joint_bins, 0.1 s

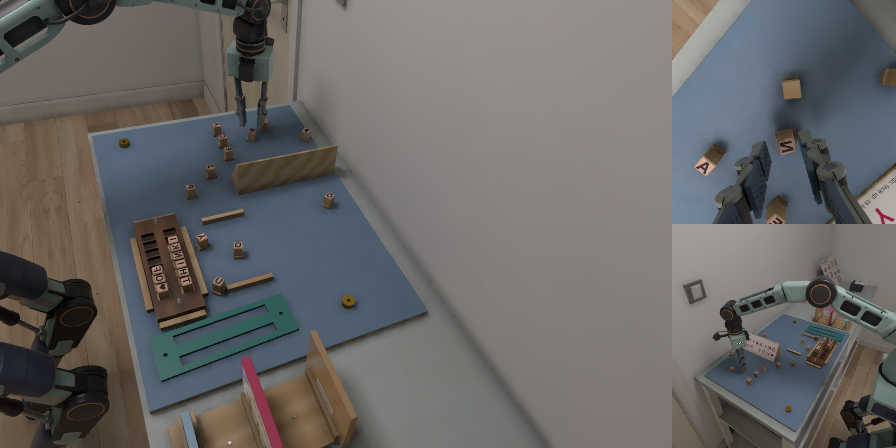R joints -14 61 10 52 -10 68 -36, 663 202 76, 0 -1 -100, 85 -53 0, 31. Torso joints 336. Base. Camera 351 -778 781, 37 59 -72, 90 -42 11

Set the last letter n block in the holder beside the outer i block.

128 130 127 129 128 125 130 57 128 128 128 128
